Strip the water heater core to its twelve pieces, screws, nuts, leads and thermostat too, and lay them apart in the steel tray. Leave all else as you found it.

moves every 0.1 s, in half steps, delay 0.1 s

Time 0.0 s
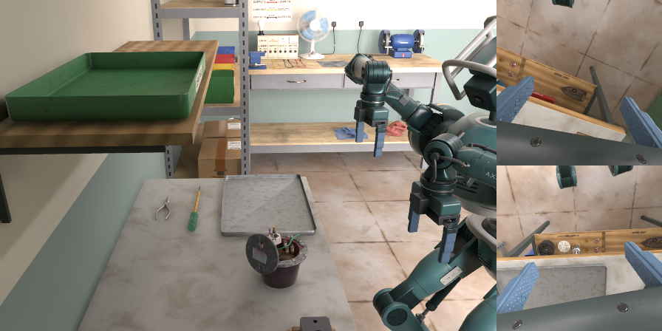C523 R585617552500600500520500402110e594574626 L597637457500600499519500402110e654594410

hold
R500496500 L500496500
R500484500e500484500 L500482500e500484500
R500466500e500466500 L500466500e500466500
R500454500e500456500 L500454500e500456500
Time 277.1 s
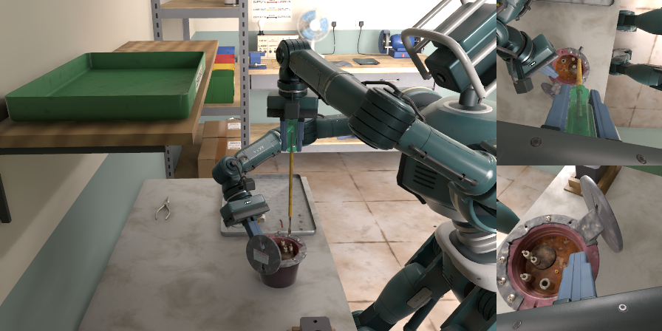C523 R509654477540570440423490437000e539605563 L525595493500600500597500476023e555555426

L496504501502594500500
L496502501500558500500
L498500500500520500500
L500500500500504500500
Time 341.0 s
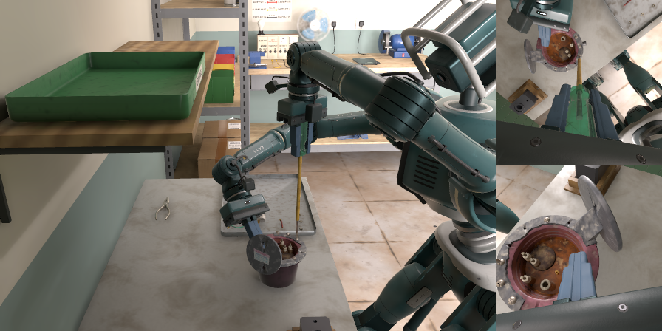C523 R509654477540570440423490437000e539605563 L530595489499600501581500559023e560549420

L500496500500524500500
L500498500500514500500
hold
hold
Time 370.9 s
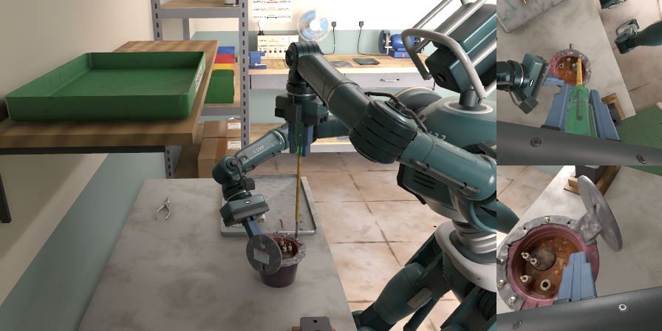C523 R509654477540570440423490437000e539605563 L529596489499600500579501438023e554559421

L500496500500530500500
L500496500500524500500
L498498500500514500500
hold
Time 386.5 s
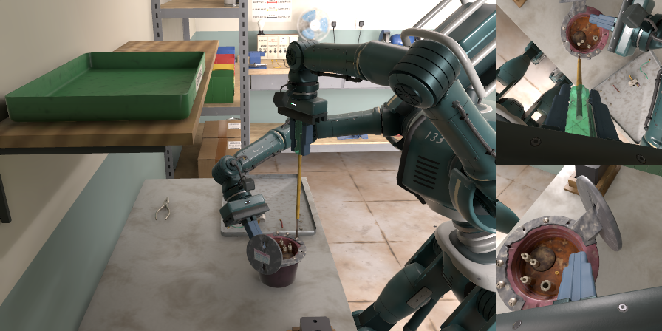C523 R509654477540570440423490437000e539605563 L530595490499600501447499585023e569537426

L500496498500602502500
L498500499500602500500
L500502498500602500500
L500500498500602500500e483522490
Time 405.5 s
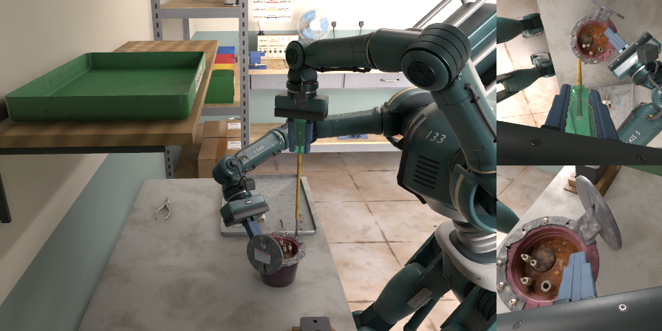C523 R509654477540570440423490437000e539605563 L529594490499600500407499536023e575531432

L500496500502588500500
L500494500502602500500
L500494500502602500500
L500498498500602500500e477524483
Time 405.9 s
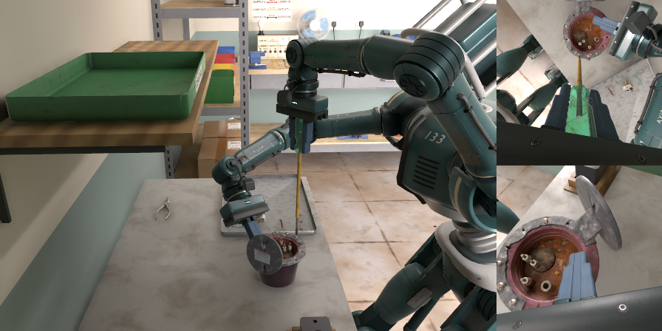C523 R509654477540570440423490437000e539605563 L530594491499600500445499584023e569537427

L498500499500602502500
L500500498500602502500
L500502498500602500500
L498502499500602500500e481524490
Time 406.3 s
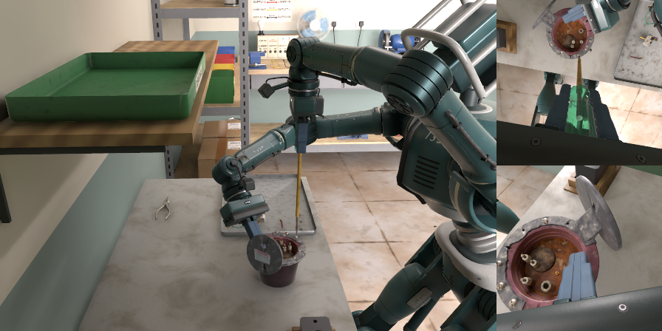C523 R509654477540570440423490437000e539605563 L530593490499600500521500598023e564543424

L498500499500602500500
L498500499500604500500
L498500499502604500500
L498500499502602500500e484522494
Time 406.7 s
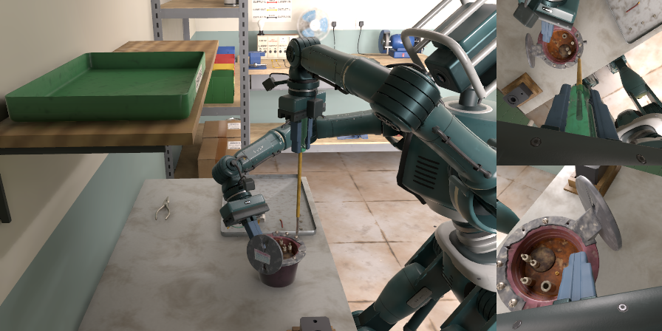C523 R509654477540570440423490437000e539605563 L530593490499600500578501562023e561547422

L498502499500602500500
L498502500500604502500
L498500500500602502500
L498500499500602500500e488520501
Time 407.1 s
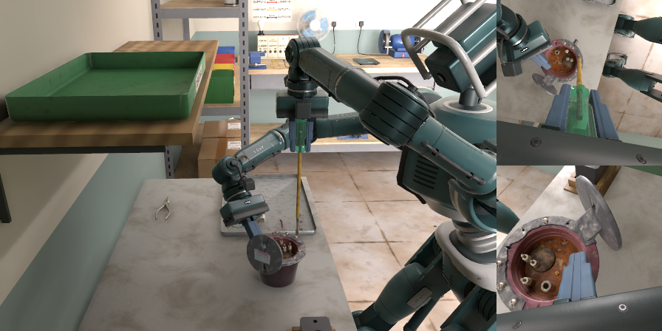C523 R509654477540570440423490437000e539605563 L529594490499600500599501489023e557552421

L498502499500596500500
L496504501500560500500
L498502500
hold
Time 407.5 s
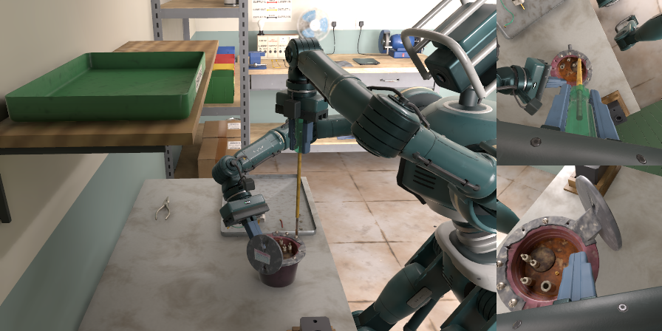C523 R509654477540570440423490437000e539605563 L529594490500600500572500430023e555557421

L500500500500500500500
hold
L498500500
L496502501
L496504501
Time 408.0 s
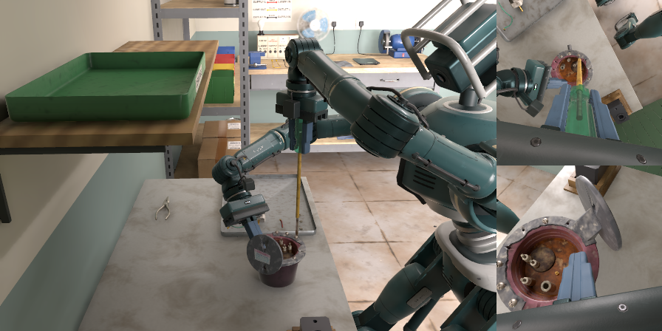C523 R509654477540570440423490437000e539605563 L529594490499600500572501430023e555557421

L498506500
L500510500
L500512500500498500500
L498512500500488500500
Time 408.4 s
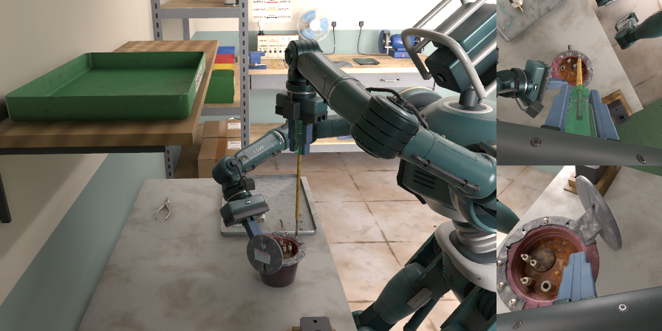C523 R509654477540570440423490437000e539605563 L529595490499600500572501430023e555557421

L496512501500476498500
L498512500500470498500
L498512499500472500500
L498512499500482500500
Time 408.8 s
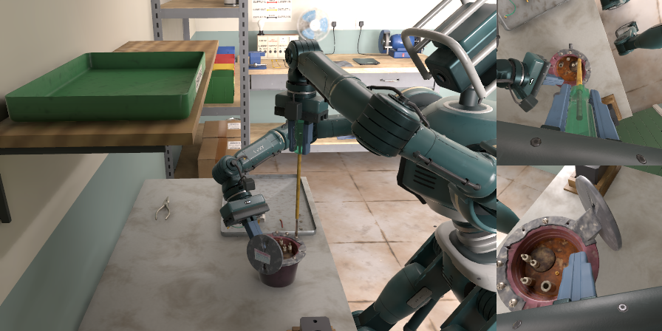C523 R509654477540570440423490437000e539605563 L529595490499600500583501444023e555556421

hold
hold
L496512501500516498500
L496512501500532500500
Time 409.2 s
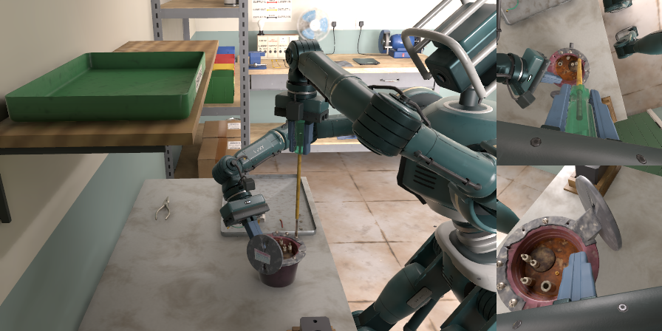C523 R509654477540570440423490437000e539605563 L529595490499600500583501444023e555556421

L498518499500524500500
L498526499
L496532499
L496538501
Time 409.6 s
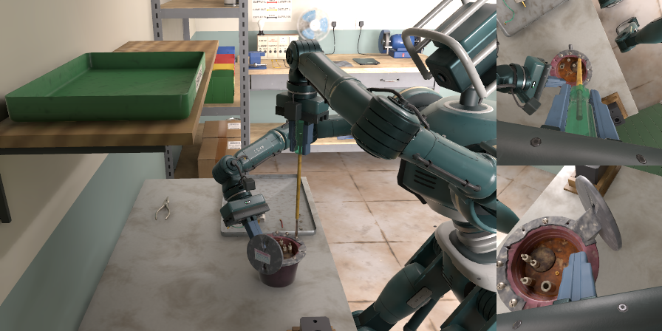C523 R509654477540570440423490437000e539605563 L529595490499600501577501436023e555557421

L494544500
L494548500500500498500
L494548500500492498500e496512493
L494548500500486498500e497510495
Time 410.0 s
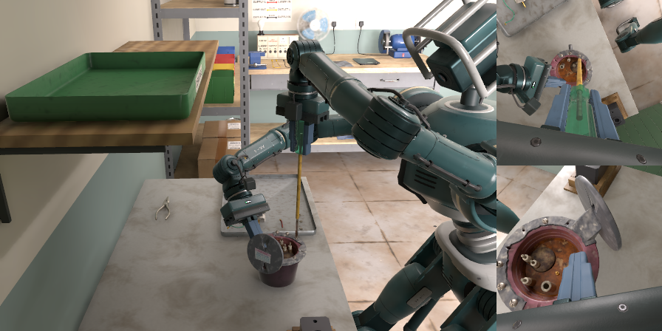C523 R509654477539570440423490437000e539605563 L530595490499600501577502436023e554557421

Le494514493
hold
hold
hold
L492548500500490498500
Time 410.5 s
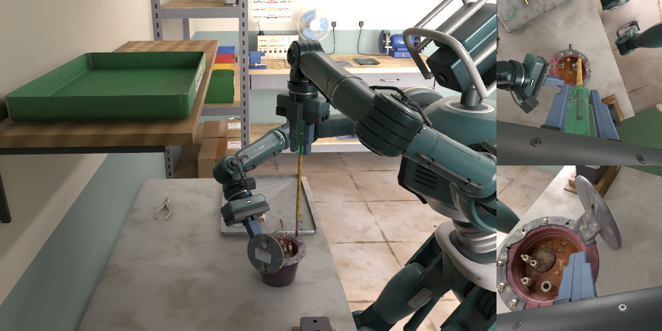C523 R509654477540570440423490437000e539605563 L530595490498600501580502440023e555556421

L492548500499482496500
L492548500499480496500
L494548500500480498500
L494548500500480498500
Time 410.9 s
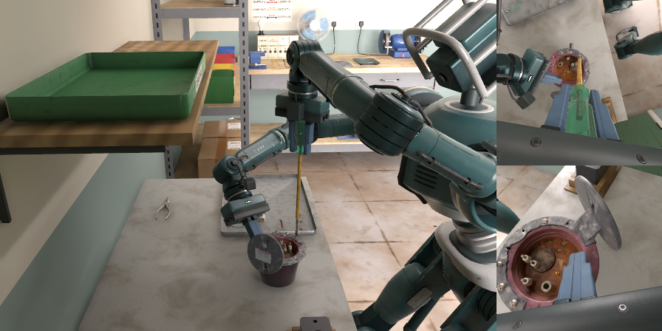C523 R509654477540570440423490437000e539605563 L529595490499600501586502449023e555556421

L494548500500480498500
L494548500500480498500
L494548500499480496500
L492548500499480496500
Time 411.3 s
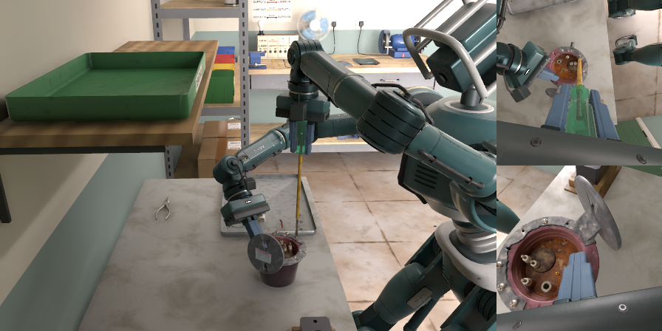C523 R509654477540570440423490437000e539605563 L530595490498600501592502462023e556555421

L494550500499482496500
L494548500500488498500
hold
hold
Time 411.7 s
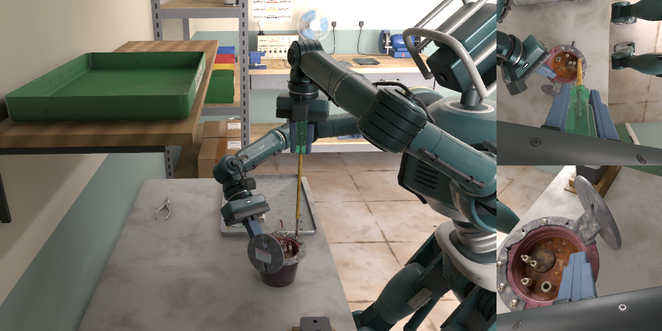C523 R509654477540570440423490437000e539605563 L530595490498600501596502472023e556554421

L492544500
L494540500
L494536500
L494532500500502498500
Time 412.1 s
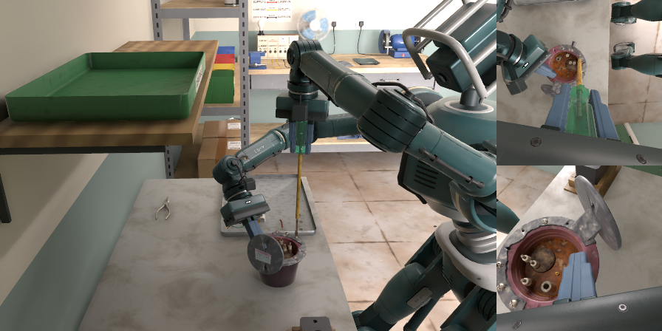C523 R509654477540570440423490437000e539605563 L530595490498600501596502472023e556554421

L494532501500512498500
L494532501498522499500
L494532501500528498500
L494532500500528498500
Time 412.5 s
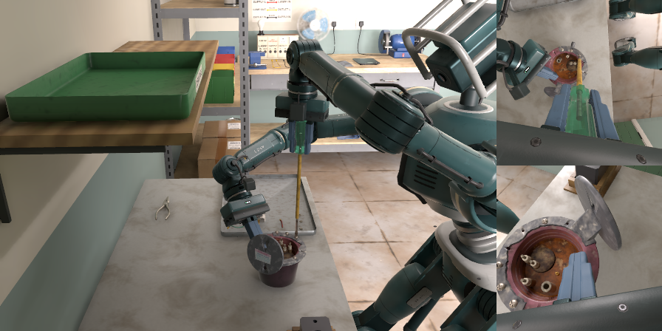C523 R509654477540570440423490437000e539605563 L529595490499600501591501459023e556555421

L496532499500528498500
L496532499500528498500
L496532499500528498500
L494532500500526498500
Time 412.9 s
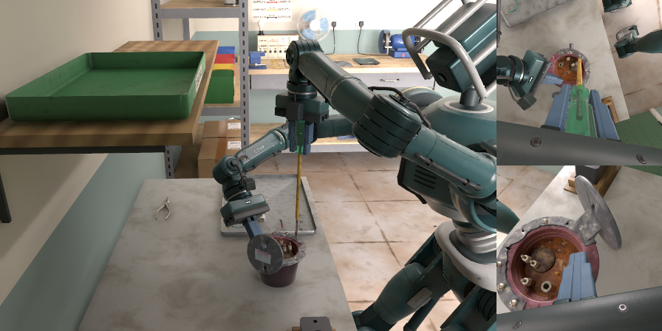C523 R509654477540570440423490437000e539605563 L529595490499600501583501444023e555556421

L494532500500518498500
L496532501
hold
hold
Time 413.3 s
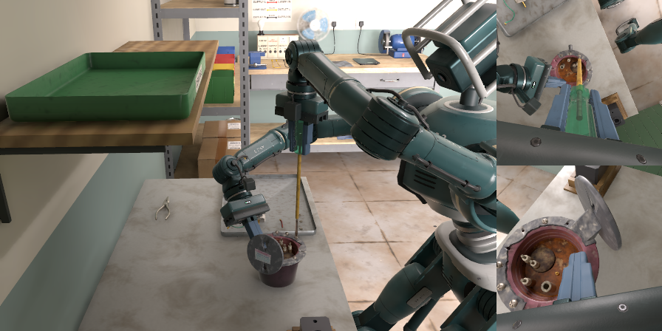C523 R509654477540570440423490437000e539605563 L529595490499600501577501436023e554557421

L496524499
L496518499e500500500
L496508499
L498498500
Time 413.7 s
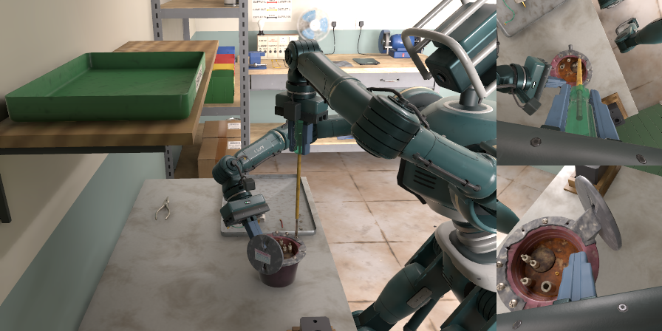C523 R509654477540570440423490437000e539606563 L529595490500600501577501436023e555557421

L498490500
L500482498500504500500
L497484488500524500500
L494490475500546500500
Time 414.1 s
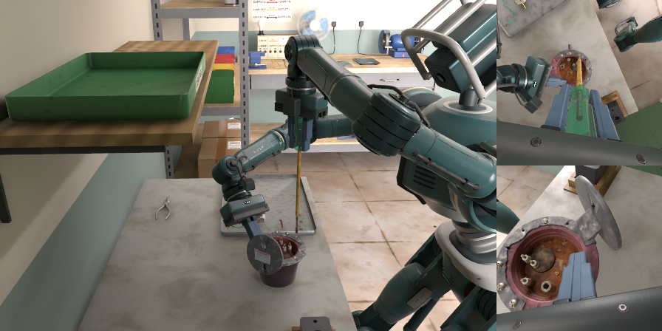C523 R509654477540570440423490437000e539605563 L529592489500600501571501429023e555556421

L489496457500554500500e512496466
L488502445500556500500e517496454
L489502439500556502500e517500452
L487504441500556500500e517502454
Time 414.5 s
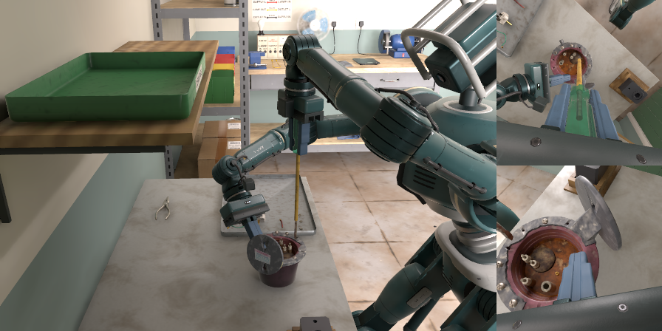C523 R509654477540570440423490437000e539605563 L527591478499600501535501406023e558556412

L491502455500556500500e510506467
L492502469498552500500e503512479
L494502483498532500500e501508489
hold
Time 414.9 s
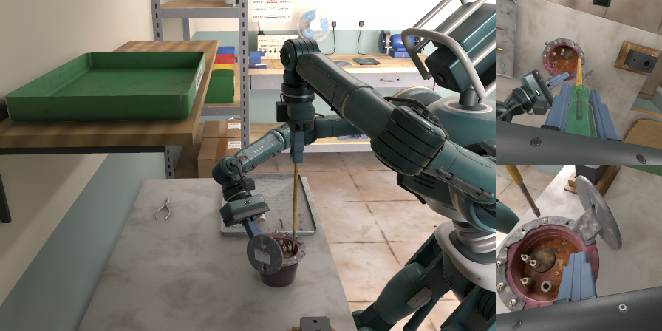C523 R509654477540570440423490437000e539605563 L525591470500600500502500400023e559558407

hold
L500502500500500500500
hold
L500502500500494500500
L501512498500460498500
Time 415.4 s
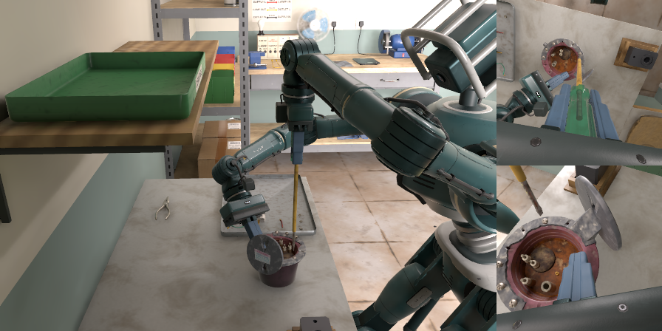C523 R509654477540570440423490437000e539605563 L525592470499600500500500400023e560558407

L505522495500424498500
L503516497500410500500
L502504500500408500500e514480497
L500502500500408498500
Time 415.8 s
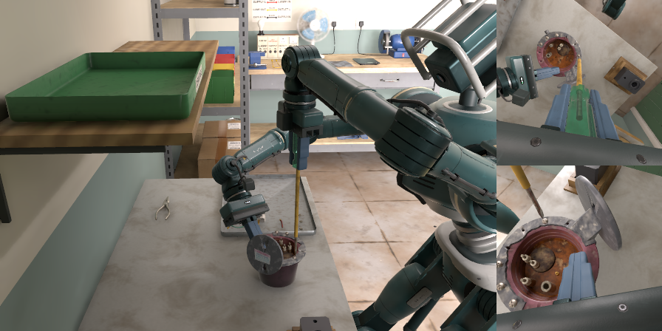C523 R509654477540570440423490437000e539605563 L526595469500600500546500411023e561557405

L500502498500414498500
L498502500500446500500
hold
L498502500500498500500
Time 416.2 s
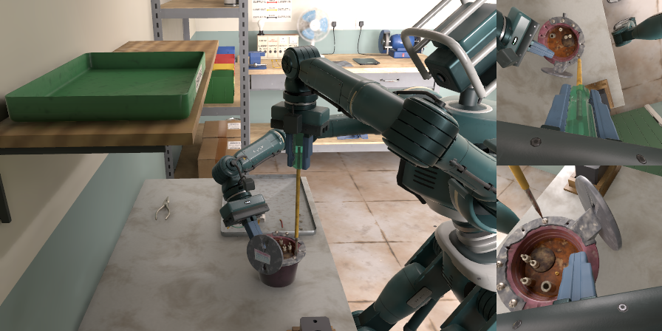C523 R509654477540570440423490437000e539605563 L526595469500600500587500451023e563553405

hold
hold
L498502500
L496504501
L496506501
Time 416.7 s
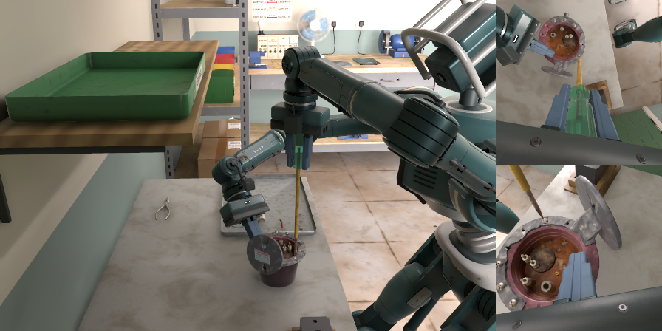C523 R509654477540570440423490437000e539605563 L526595469500600500588500452023e563554405

L498506500
L500510500
L498514500500498500500
L498514499500488500500
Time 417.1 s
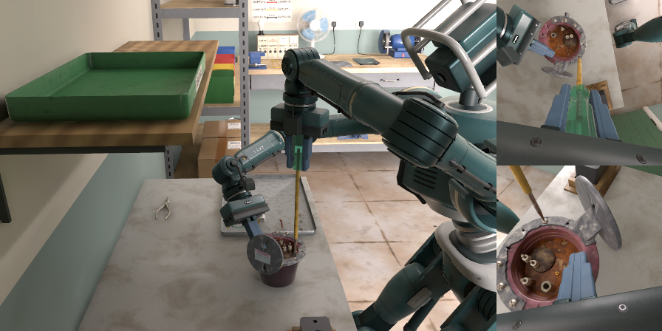C523 R509654477540570440423490437000e539605563 L526596470500600500588500452023e563554405

L498514499500476498500e506494499
L498514499500470498500
L498514500500472498500
L498514500500482498500
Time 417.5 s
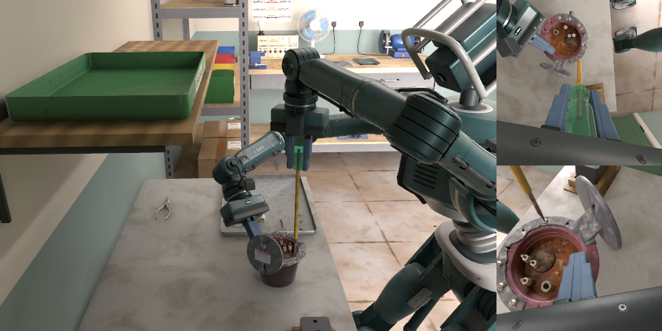C523 R509654477540570440423490437000e539605563 L526596469500600500594500466023e564552405

hold
hold
L498506499500514500500
L498500499500530500500
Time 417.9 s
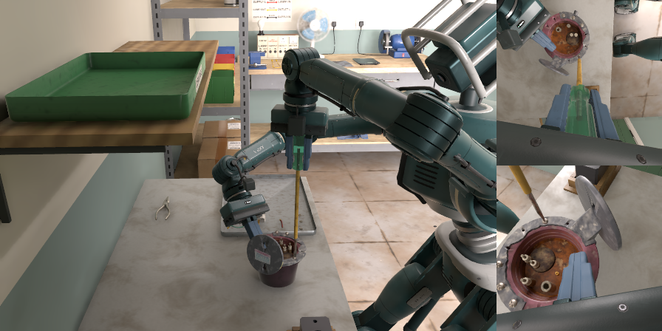C523 R509654477540570440423490437000e539605563 L526596470500600500596500472023e564552405

L498498499500532500500
L498498500500524500500
L500498500500514500500
hold
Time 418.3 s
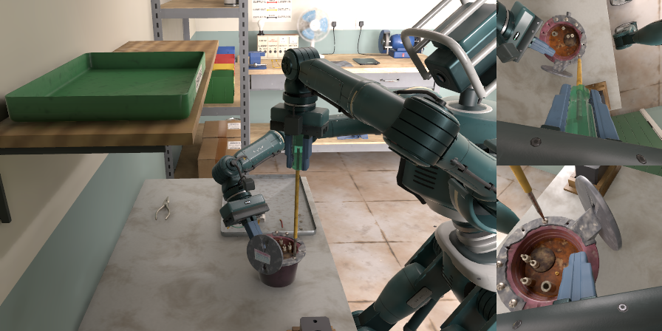C523 R509654477540570440423490437000e539605563 L526595469500600500589500454023e563553405

hold
hold
L496502501
hold
L498504500
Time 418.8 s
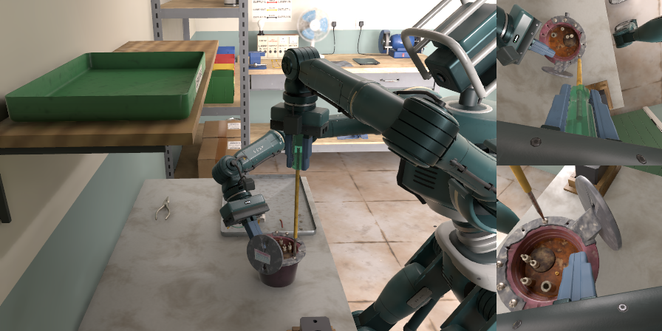C523 R509654477540570440423490437000e539605563 L526596469500600500588500452023e563554405

L498506500
L498508499
L498512499500498500500
L498514500500488500500
